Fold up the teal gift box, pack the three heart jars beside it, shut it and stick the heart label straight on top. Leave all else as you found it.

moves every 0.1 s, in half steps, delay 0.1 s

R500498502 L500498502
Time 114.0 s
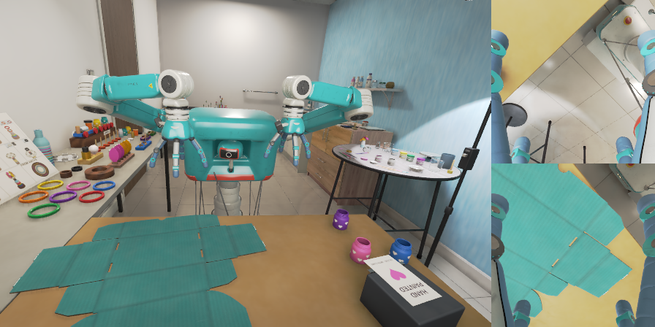C519 R451554396500600501599500517126t500427623i572500623m500572623r428500623e384511420 L533550424500600500402500483126t500573623i573500623m500427623r427500623e597508457

R500492502 L500494502
R500482502e501506494 L500482502e501502494
R499468504e502502490 L499468504e500496492
R499460504498500500500e503490493 L500458502498500500500e499484494
R500450502e505480495 L499450504e497474495
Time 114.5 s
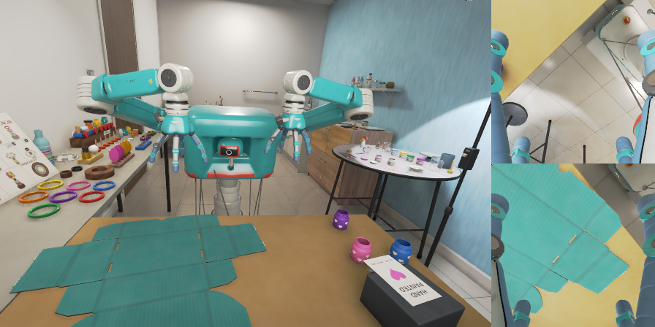C519 R451548396500600500599500517126t500427623i572500623m500572623r428500623e385510419 L533544425500600500402500483126t500573623i573500623m500427623r427500623e597506456

R500442502e509476496 L499442504e494468497
R500446502e507474497 L500448502e496468499
R500454502e504472499 L500456500e496470499
R500458502e504472501 L500458502e498470500
R500460502e504472501 L500458502e498470500
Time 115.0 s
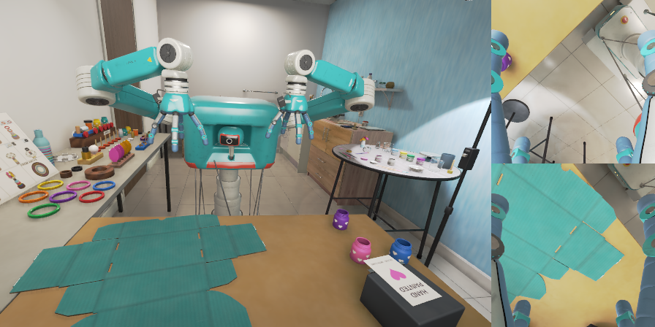C519 R451535396500600500599500517126t500427623i572500623m500572623r428500623e386503418 L533531425500600499401500483126t500573623i573500623m500427623r427500623e596497456

R500462502e504472501 L500462502e498470500
R500460502e504474499 L500460502e498470500
R500458502e504472499 L500458502e498468500
R500458502e504470499 L500456502e498468500
R500458502e504470499 L500460502e498468500
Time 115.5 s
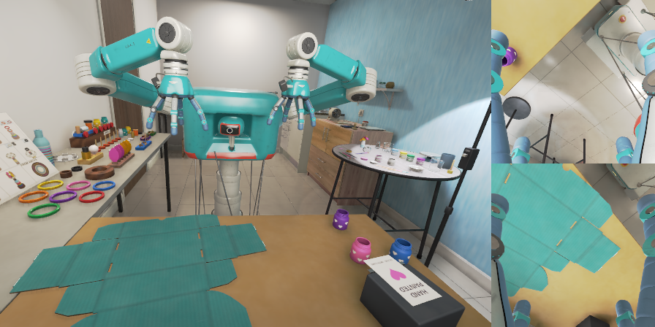C519 R451524396500600500599500517126t500427623i572500623m500572623r428500623e387495418 L533521425500600499401500483126t500573623i573500623m500427623r427500623e595489456

R500460500e504472499 L500460500e498468500
R500460500e504474499 L500460500e498470498
R500462502e505474497 L500460502e498472498
R500468502502500500500e502478498 L500468502e500474498
R500478502e505492497 L500480502e499486496
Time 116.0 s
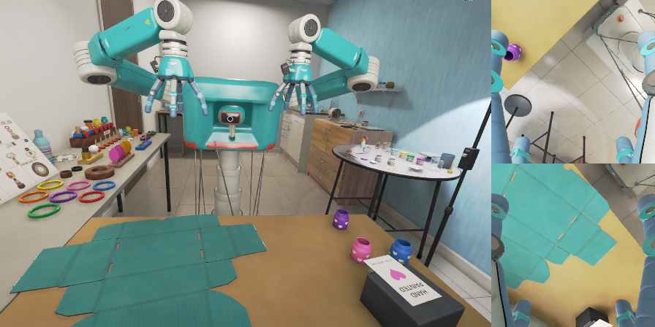C519 R451515396500600500599500517126t500427623i572500623m500572623r428500623e388488418 L533511424500600499402500483126t500573623i573500623m500427623r427500623e595480455

Re505504497 L500492502502500500500e499500496
Le498504498
L500496502500500500500
hold
hold
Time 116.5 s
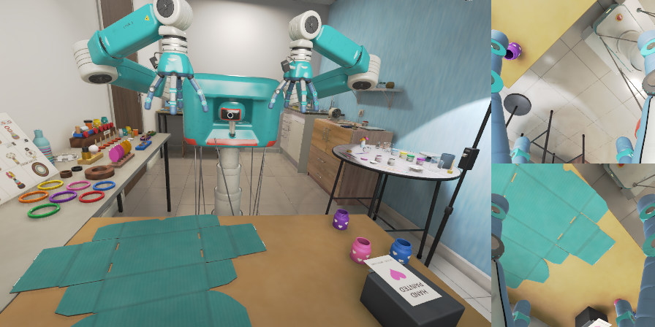C519 R451514396500600501599500517126t500427623i572500623m500572623r428500623e389489417 L533511424500600500402500483126t500573623i573500623m500427623r427500623e594481455

B502500498
R500498502 B510500488
B522499471
B534498453
L496500491 B544497441
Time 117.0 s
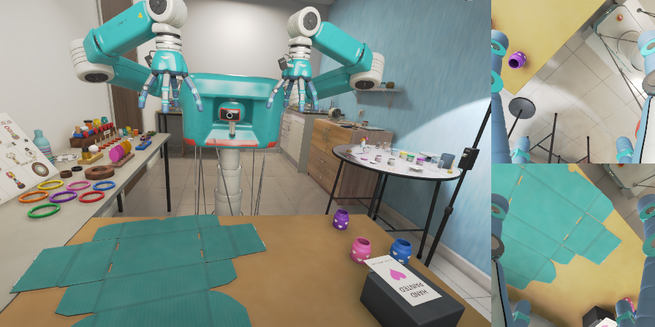C519 R444514390500600501600500510126t500427623i572500623m500572623r428500623e383489415 L528510413499600500401499490126t500573623i573500623m500427623r427500623e591481438

R496498497 L497498495 B548496436
B548495441
B543493457
B534491477
R504496503 B521490496
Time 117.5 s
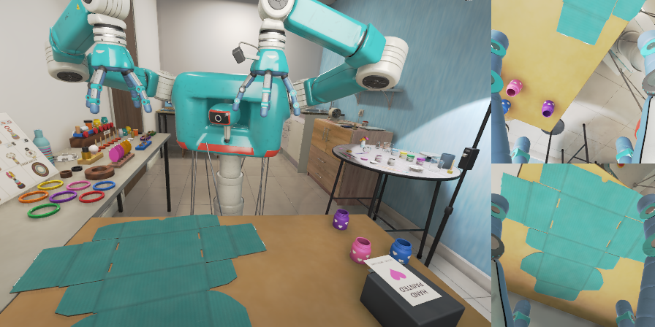C519 R418514378500600501599500485126t500427623i572500623m500572623r428500623e366489419 L505511379500600501401500515126t500573623i573500623m500427623r427500623e573480389

R505494507 L504494509
hold
hold
hold
hold
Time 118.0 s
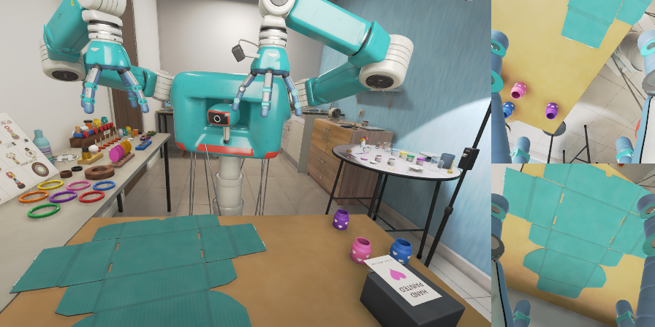C519 R421514375500600501599500488126t500427623i572500623m500572623r428500623e368489414 L507510379500600500401500512126t500573623i573500623m500427623r427500623e575480390

hold
hold
hold
L500498502
hold
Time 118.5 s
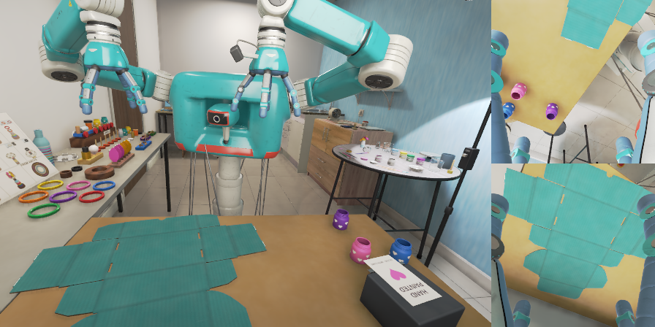C519 R421514375500600501599500487126t500427623i572500623m500572623r428500623e368489414 L507511379500600500401500512126t500573623i573500623m500427623r427500623e575480390

B500500501
R500500500498500500500 L500496502
R500504492496502499500
R500512480492506499500
R501520472488508498500
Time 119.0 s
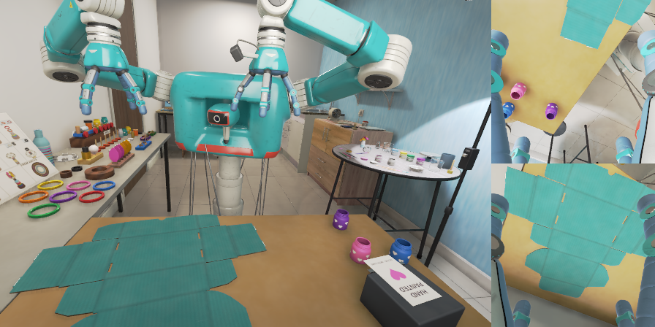C519 R421516373501600498599499485126t500427623i572500623m500572623r428500623e368490415 L507510379500600500401500512126t500573623i573500623m500427623r427500623e575480390

R500524467484508497500e493510503
R495528460480508496500e489510506 L501496504
R491532449476510496500e489510506
R489536441474510497500e489512506
R488538437470508498500e486518508
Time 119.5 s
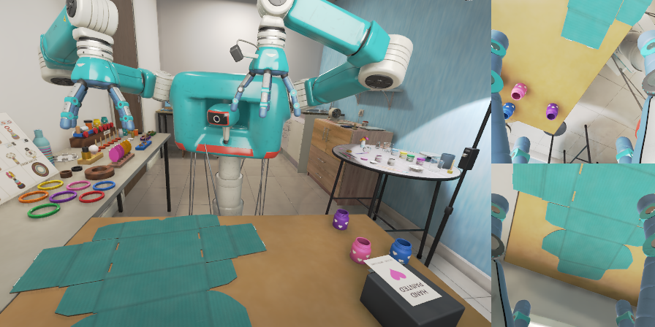C519 R419525360502598479597493478126t500427623i572500623m500572623r428500623e365492415 L507510379500600500401500512126t500573623i573500623m500427623r427500623e575480390

R484540432464506497500e484522509
R481540427462502499500e484524509
R480538425459496502500e484524507
R480534425455490504500e486528510
R481532427452484507500e486532510
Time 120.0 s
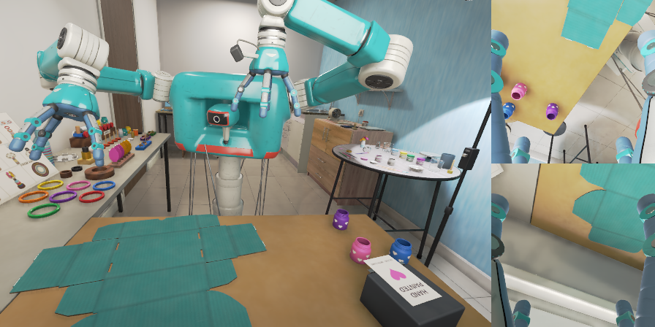C519 R414536339502584446598486483126t500427623i572500623m500572623r428500623e361499417 L508510379500600500401500512126t500573623i573500623m500427623r427500623e575481390

R487526428451476513500e491532506
R495520430449466521500e493534507
R508518438448456529500e495536505
R518514446446448537500e500536502
R531516457447444545500e504544501
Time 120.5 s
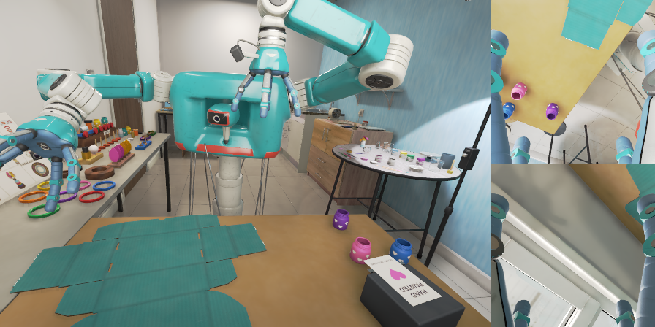C519 R414542320513553416598509520126t500427623i572500623m500572623r428500623e360508419 L508511379500600500401500512126t500573623i573500623m500427623r427500623e575481390

R545516468445438553500e508548500
R554522484444434561500e511548498
R562532497442432568500e515548497
R567542513443432573500e517548497
R570550528443430573500
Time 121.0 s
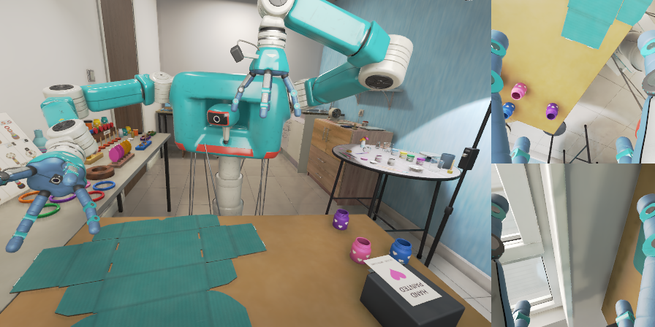C519 R430549316545526415548574547126t500427623i572500623m500572623r428500623e363520418 L508510379500600500401500512126t500573623i573500623m500427623r427500623e575481390

R569558542443426575500
R564564551443424575500
R554566557445422573500
R542566559452422570500e522514490
R522560555456424569500e521502488
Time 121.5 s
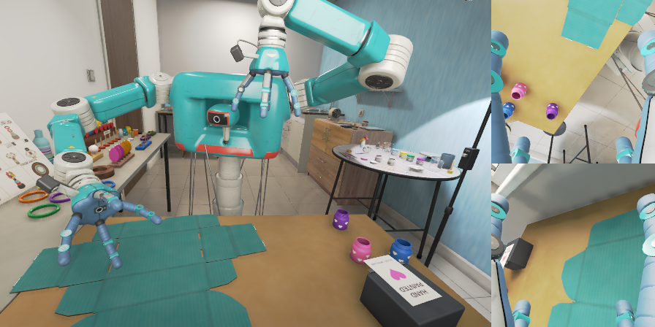C519 R446567330578534447463593506126t500427623i572500623m500572623r428500623e368527417 L508510379500600500401500512126t500573623i573500623m500427623r427500623e575480390

R503556551461426566500e519494485
R486548544468430563500e517486485
R469540535474434560500e517480485
R454530526479440557500e517478483
R443520520485446556500e515478485
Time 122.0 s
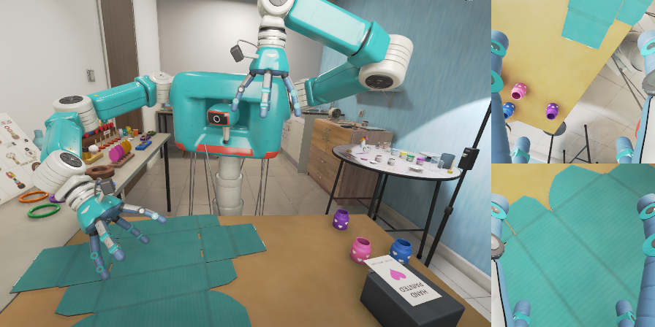C519 R440581341570569483434554448126t500427623i572500623m500572623r428500623e373524413 L508510379500600500401500512126t500573623i573500623m500427623r427500623e575480390

R436512514490450553500e517476483
R431506511495456550500e515474487
R429498507497462546500e514476488
R432490505500468543500e515480487
R436486504503472539500e514482490
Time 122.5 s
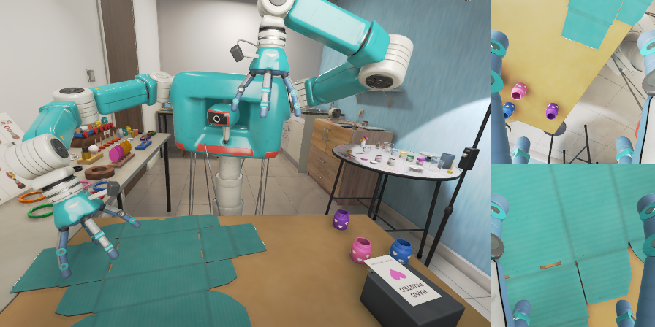C519 R421583344536593502443523421126t500427623i572500623m500572623r428500623e377518409 L508510379500600500401500512126t500573623i573500623m500427623r427500623e575480390

R440484505504476533500e509484494
R446484504505482529500e509486494
R455482504503486525500e507486493
R467484504505488519500e509490494
R473486503503492515500e505492497
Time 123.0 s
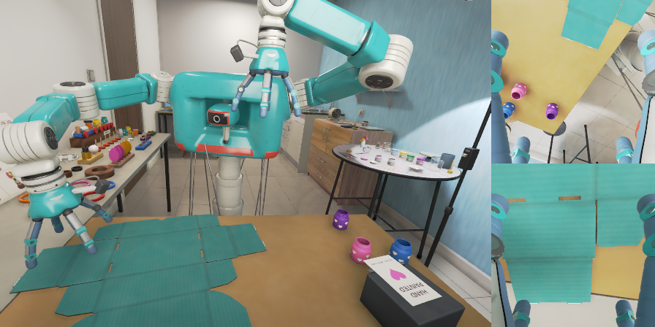C519 R407580345510599510453514413126t500427623i572500623m500572623r428500623e379514407 L508510379500600500401500512126t500573623i573500623m500427623r427500623e575480390

R483490503502496511500e502496500
R491492502
hold
hold
hold
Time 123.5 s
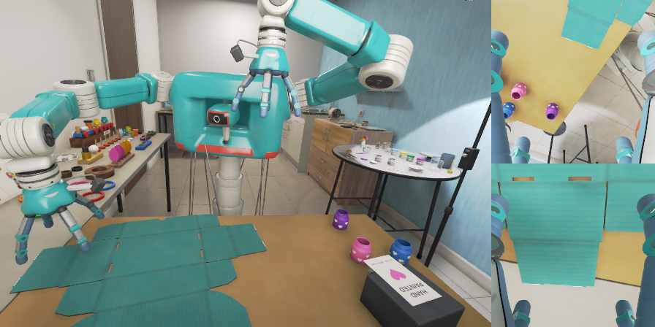C519 R405579346506599511454513412126t500427623i572500623m500572623r428500623e379513407 L508510379500600500401500512126t500573623i573500623m500427623r427500623e575480390

hold
hold
hold
R499496504
hold
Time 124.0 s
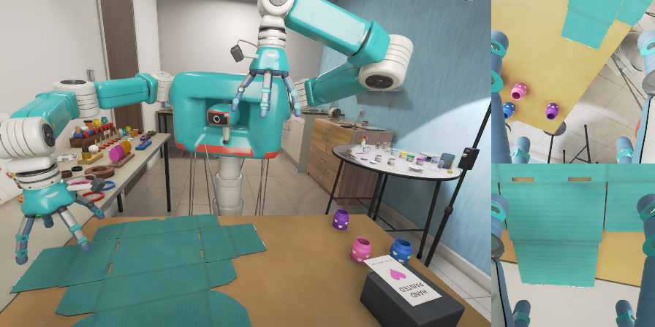C519 R405579346506599511454513412126t500427623i572500623m500572623r428500623e379513407 L508510379500600500401500512126t500573623i573500623m500427623r427500623e575480390

hold
R502496502
hold
R509512504 L491518504500502500500e500498500
R525544509 L474564509498508502500e495510495
